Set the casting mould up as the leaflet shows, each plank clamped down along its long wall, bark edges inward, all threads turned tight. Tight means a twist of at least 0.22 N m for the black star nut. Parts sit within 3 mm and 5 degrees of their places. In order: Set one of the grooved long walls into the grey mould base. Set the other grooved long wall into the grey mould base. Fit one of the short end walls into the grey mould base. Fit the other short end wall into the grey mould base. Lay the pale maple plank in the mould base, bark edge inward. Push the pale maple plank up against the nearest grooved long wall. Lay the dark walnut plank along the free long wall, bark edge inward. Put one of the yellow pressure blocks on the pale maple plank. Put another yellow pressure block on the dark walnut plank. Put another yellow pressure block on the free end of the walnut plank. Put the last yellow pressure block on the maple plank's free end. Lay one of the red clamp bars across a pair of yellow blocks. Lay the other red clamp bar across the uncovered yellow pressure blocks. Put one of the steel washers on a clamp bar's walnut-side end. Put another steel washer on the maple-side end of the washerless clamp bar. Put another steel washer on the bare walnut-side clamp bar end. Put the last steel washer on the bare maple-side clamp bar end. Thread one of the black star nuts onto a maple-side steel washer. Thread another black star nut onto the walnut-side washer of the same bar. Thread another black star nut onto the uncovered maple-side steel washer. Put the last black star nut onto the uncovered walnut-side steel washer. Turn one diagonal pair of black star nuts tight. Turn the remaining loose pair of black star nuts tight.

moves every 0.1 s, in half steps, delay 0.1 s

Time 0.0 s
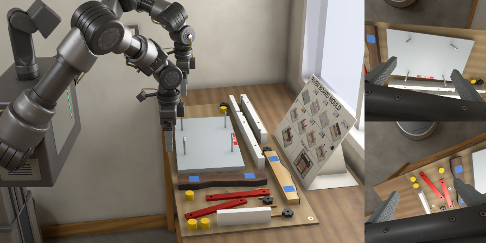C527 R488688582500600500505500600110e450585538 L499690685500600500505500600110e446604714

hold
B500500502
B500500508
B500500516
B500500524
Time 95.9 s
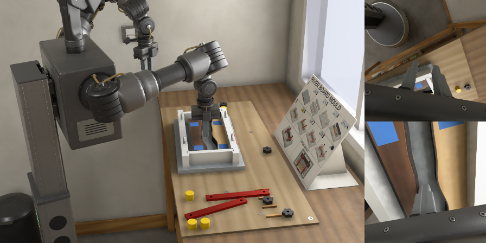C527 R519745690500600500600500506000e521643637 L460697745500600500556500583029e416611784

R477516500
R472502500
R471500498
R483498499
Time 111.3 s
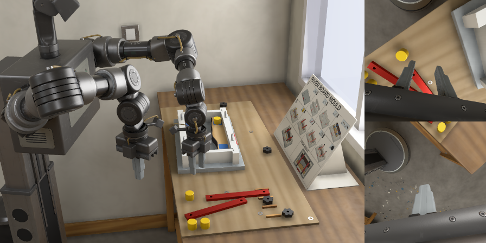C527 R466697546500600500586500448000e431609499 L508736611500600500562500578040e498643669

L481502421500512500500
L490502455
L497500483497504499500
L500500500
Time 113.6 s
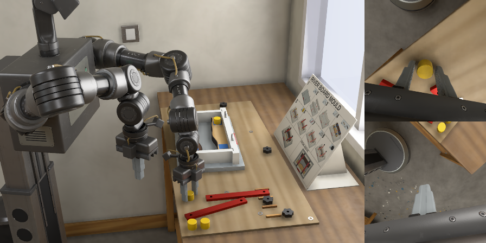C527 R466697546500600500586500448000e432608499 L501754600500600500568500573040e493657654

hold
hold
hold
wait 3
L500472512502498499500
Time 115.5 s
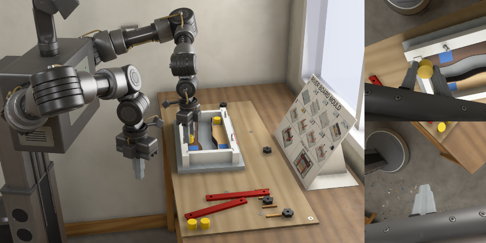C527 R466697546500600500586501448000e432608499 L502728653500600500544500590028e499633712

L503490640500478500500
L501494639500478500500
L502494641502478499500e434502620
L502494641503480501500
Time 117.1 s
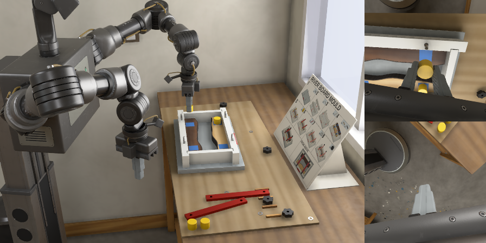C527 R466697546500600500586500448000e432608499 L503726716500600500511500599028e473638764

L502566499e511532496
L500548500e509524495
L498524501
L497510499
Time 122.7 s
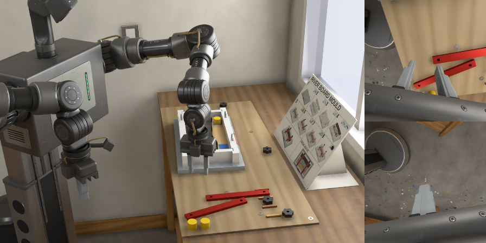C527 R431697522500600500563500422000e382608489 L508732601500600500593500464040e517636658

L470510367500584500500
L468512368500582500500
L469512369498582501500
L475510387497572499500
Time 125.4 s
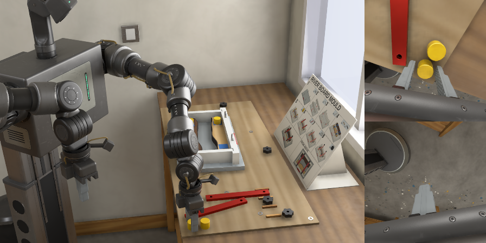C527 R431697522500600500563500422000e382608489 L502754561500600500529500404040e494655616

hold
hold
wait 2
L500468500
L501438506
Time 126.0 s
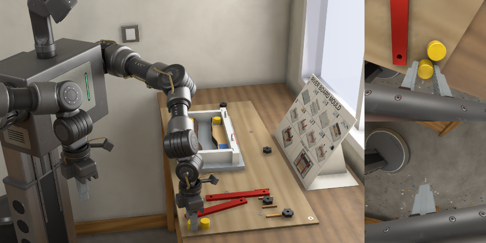C527 R431697522500600500563500422000e382608489 L502754561500600500529500404028e494655616

L501426537
L501436576501502502500
L503452607
L506466624501502502500
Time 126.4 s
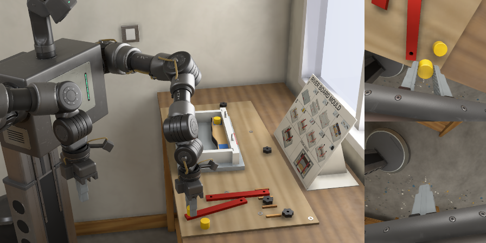C527 R431697522500600501563501422000e382608489 L502742568501600500529500404028e501645624

L506476631501502502500e561464615
L504478632e552468616
L504478632501502502500e542470615
L502480633e535474619
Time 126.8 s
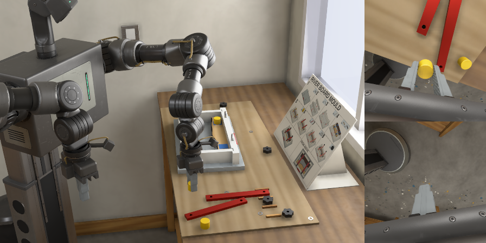C527 R431697522500600500563501422000e382608489 L504736592500600500528499404028e513638646

L504478632500504500500
L504478632
L505478630
L505478630503502501500
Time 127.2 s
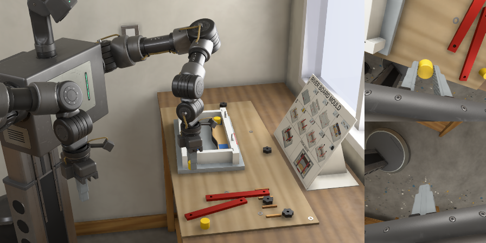C527 R431697522500600501563501422000e382608489 L504732618500600499526499403028e519633670

L503478631e494480631
L503478631503502501500
L503478631501502502500
L504480625501504502500
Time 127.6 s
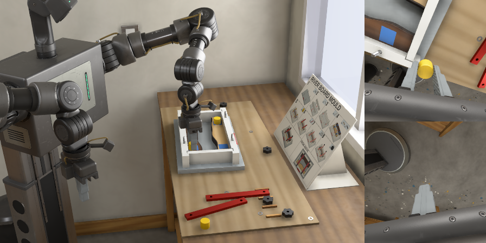C527 R431697522500600501563501422000e382608489 L505727644500600500525500403028e518630696

L503482607
L501486581
L500492544
hold
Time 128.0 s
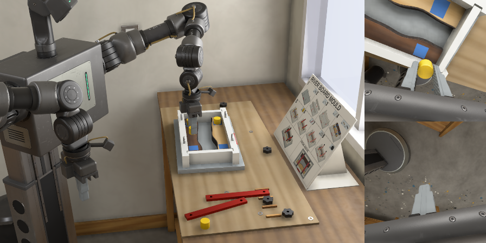C527 R431697522500600500563500422000e382608489 L506724665500600500523500403028e511631720

hold
hold
hold
L501526502e505506497
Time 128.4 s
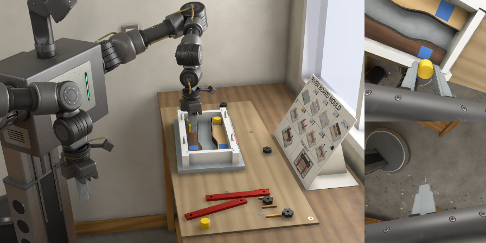C527 R431697522500600500563501422000e382608489 L506723667500600500523501403028e510631722

L501552502499500498500
L502574499
L502578496
L502568499e512560493
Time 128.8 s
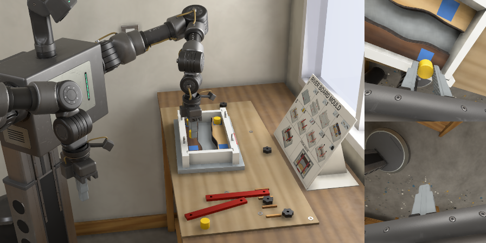C527 R431697522500600500563500422000e382608489 L506732667500600500523500403028e512636720

L500548500e507550500
L498524501
hold
hold
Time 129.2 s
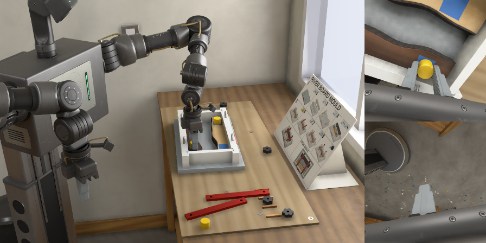C527 R431697522500600500563500422000e382608489 L506742667500600500523500403028e514645719

L500500500
hold
L500500500500500500510
L500500500500500500508
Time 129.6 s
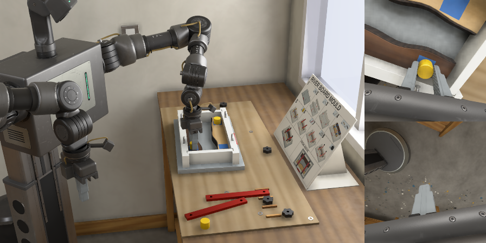C527 R431697522500600500563500422000e382608489 L506742667500600500523500403028e514645720

hold
hold
hold
hold
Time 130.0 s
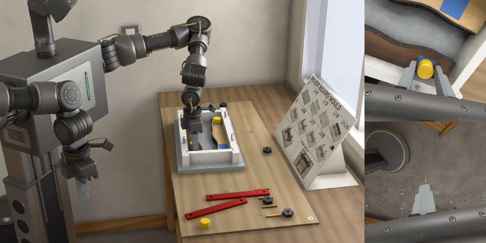C527 R431697522500600500563500422000e382608489 L506742667500600500523500403036e514645719

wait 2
L498470501
L499444494
L501442455
L502462413500498500504
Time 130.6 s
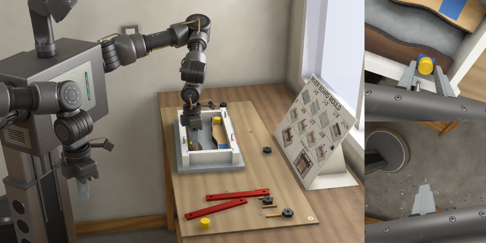C527 R431697522500600500563500422000e382608489 L506737666500600500523500403036e513642720

L503486382e534474373
L505498371501498502500
L504504370500498500500
L502504373
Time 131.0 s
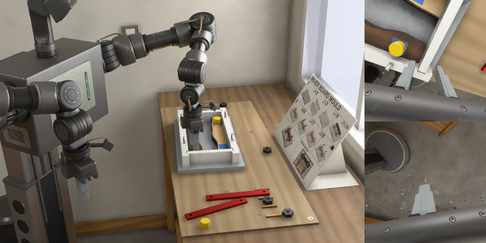C527 R431697522500600500563500422000e382608489 L507733646500600500524500403040e519637699

L502504373497498499500
L503504375498496501500e494502380
L504506372
L504506370500498500500
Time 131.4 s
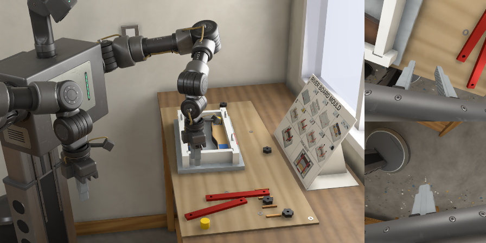C527 R431697522500600500563500422000e382608489 L507734622500600500526500403040e520637674

L503504371
L504504372499498498500
L503504375
L503504375499496498500
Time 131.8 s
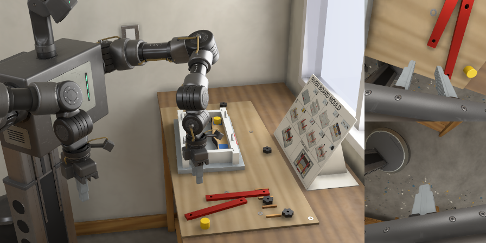C527 R431697522500600500563500422000e382608489 L508735596499600500527500404040e515640651

L505504374e438512383
L504506377
L505504395499498498500
L503502422
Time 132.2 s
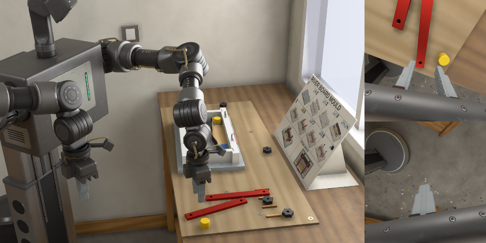C527 R431697522500600500563500422000e382608489 L508736574499600500529500404040e503643628

L503500459
L504500486
hold
hold
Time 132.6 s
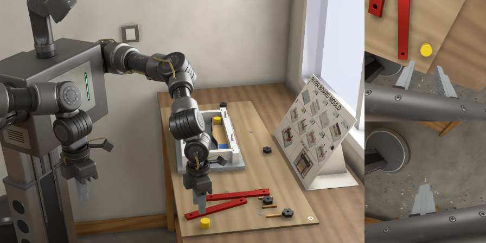C527 R431697522500600500563500422000e382608489 L509736560500600500530500404040e495646617

hold
hold
L509522504
L518546508
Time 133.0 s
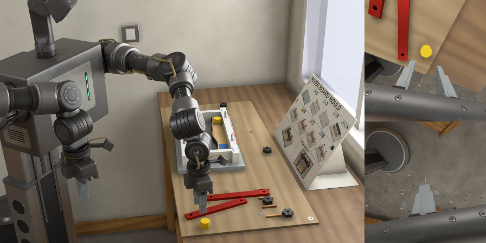C527 R431697522500600500563500422000e382608489 L509736560500600500530500404040e495646617

L519568509
L516574507
L509564504
L503546501
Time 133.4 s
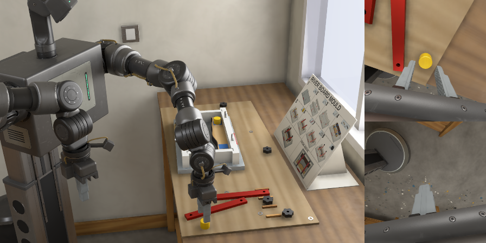C527 R431697522500600500563500422000e382608489 L512747562500600500530500405040e495654616

L499522498
L498510501
hold
hold
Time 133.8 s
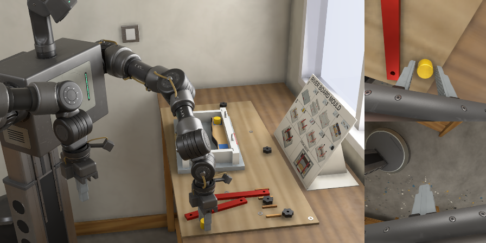C527 R431697522500600500563500422000e382608489 L512754562500600500530500404040e494659615

hold
L500498500500500500460
hold
hold
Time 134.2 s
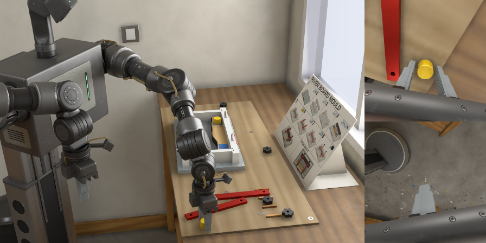C527 R431697522500600500563500422000e382608489 L513754562500600500530500404040e494659616

hold
hold
L500500500
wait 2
L502476511
L505452527
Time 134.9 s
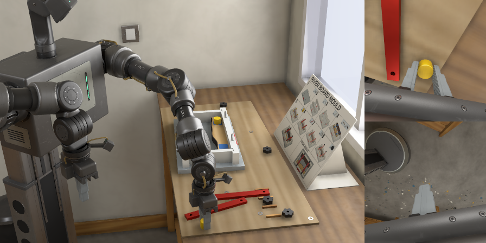C527 R431697522500600500563500422000e382608489 L513754562500600500530500404028e494659616

L515446565
L521458602501502502500e578444600
L527468624
L526470626499504503500
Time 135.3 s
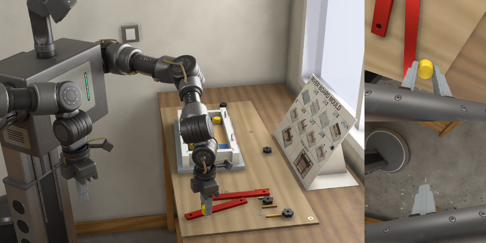C527 R431697522500600501563501422000e382608489 L515745573501600500529500404028e504650628

L524472627
L523470626
L524472623502502499500e533468615
L526472622e523464614
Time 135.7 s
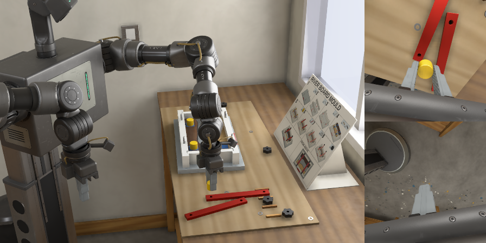C527 R431697522500600501563501422000e382608489 L520739598500600499528499404028e516643653

L524472623501504502500
L525472625
L525472625501502502500
L525472625502502499500
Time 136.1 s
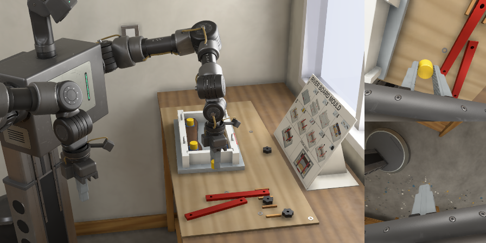C527 R431697522500600500563500422000e382608489 L524734619500600499526499403028e520637676

L525472625
L526472622500502500500e479480614
L526470622501502502500
L525472620501502502500
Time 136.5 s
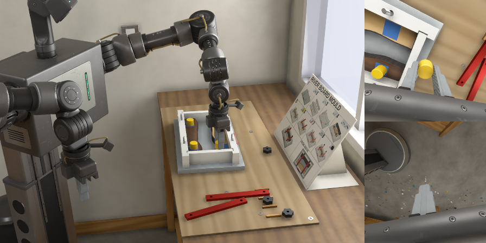C527 R431697522500600500563501422000e382608489 L530728646500600499524499403028e518633700

L521478602
L514484575502502499500
L508490542502502499500
hold
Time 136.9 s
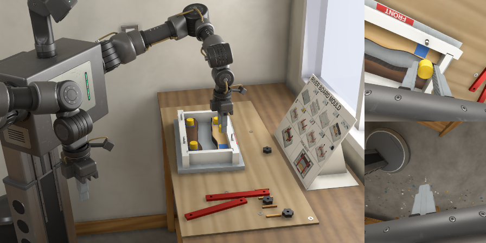C527 R431697522500600500563500422000e382608489 L534724666500600499523499403028e512632719

hold
L499500498
hold
hold
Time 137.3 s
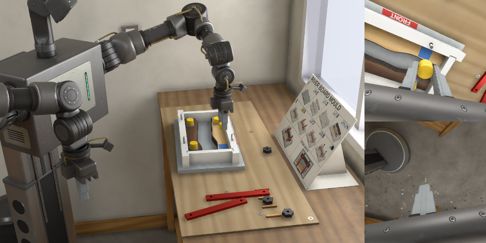C527 R431697522500600500563501422000e382608489 L535723668500600500522500403028e512632720

hold
L500500500
L500498500
hold
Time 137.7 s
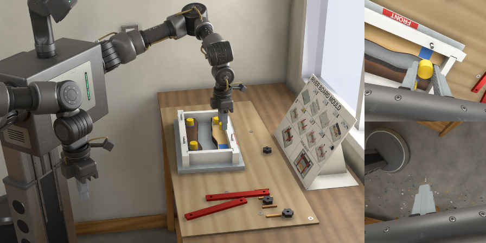C527 R431697522500600500563500422000e382608489 L534723668500600500523500403028e512632720

hold
hold
L500526500
L500554500
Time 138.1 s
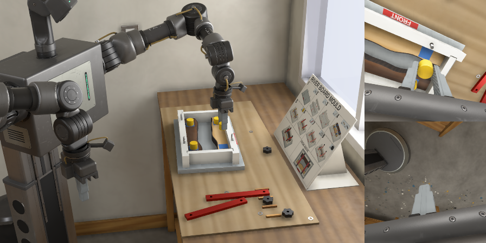C527 R431697522500600500563500422000e382608489 L535723669500600500523500403028e511632720

L500576500
L502578499
L501568502e510548497
L498548501e505536501
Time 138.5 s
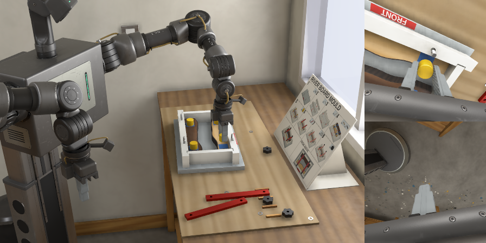C527 R431697522500600500563500422000e382608489 L535736668500600500523500403028e514639718

L498526501
hold
hold
hold
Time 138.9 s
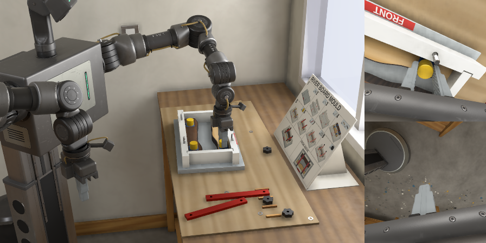C527 R431697522500600500563500422000e383608489 L534742668500600500523500403028e515644718

hold
L500500500500500500510
L500500500500500500508
hold
hold
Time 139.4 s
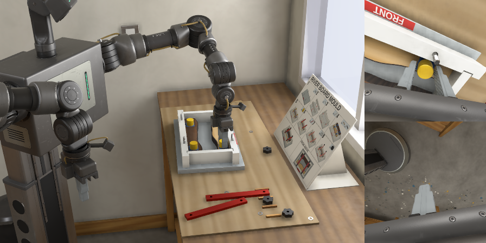C527 R431697522500600500563500422000e383608489 L535742668500600500523500403038e515644718

hold
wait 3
L500472500
L499446494
L498440457500498500500
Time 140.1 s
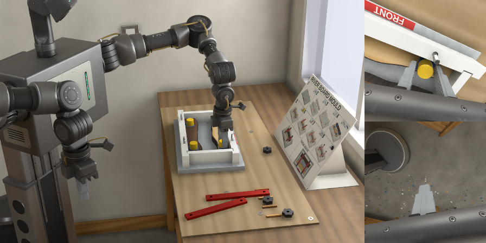C527 R431697522500600500563500422000e383608489 L535741669500600500523500403036e514643718

L496456419500494500497
L496478386500492500500e528482402
L496492375500492500500e526486387
L495500370500494500500
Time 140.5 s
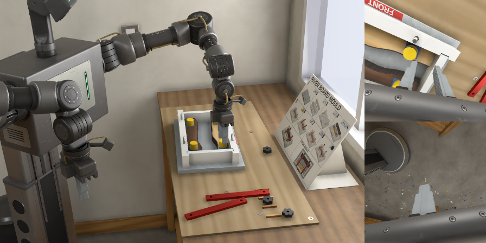C527 R431697522500600500563500422000e383608489 L534732656500600500526500403033e517638709

L494498376500494500500
L491498375500492500500
L493498379500492500500
L495500373498492501500
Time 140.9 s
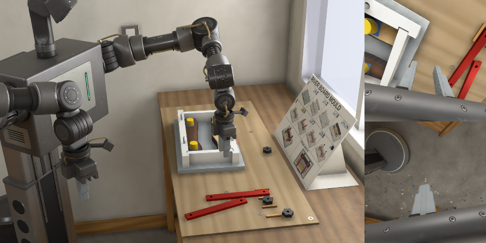C527 R431697522500600500563500422000e382608489 L533732631500600500530500405033e521638685

L496500375499492498500
L495500373499492498500e477502379
L494498380499494498500
L495498401500494500500
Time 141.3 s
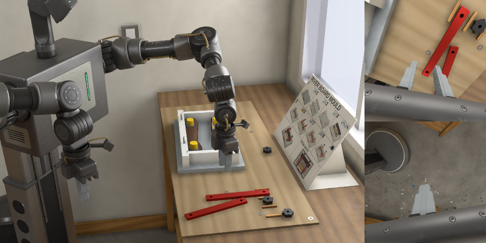C527 R431697522500600500563500422000e382608489 L532732606500600500535500407033e518639661

L494498427
L498500462
L501500483
hold
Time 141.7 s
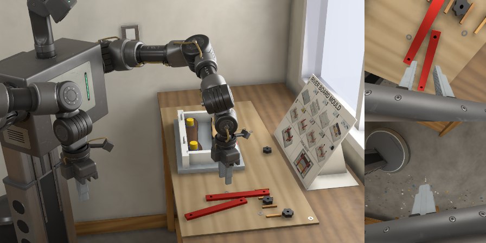C527 R431697522500600500563500422000e382608489 L531731590500600501538501407033e513641644

hold
hold
hold
L485528490
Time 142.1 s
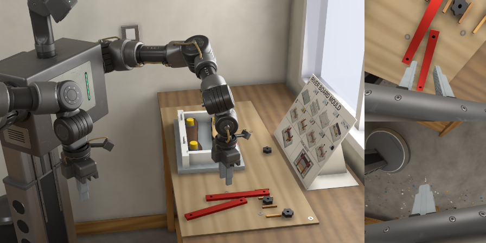C527 R431697522500600500563500422000e382608489 L531731590500600500538500407033e513641644

L471560478
L457592470
L458598469
L472588480
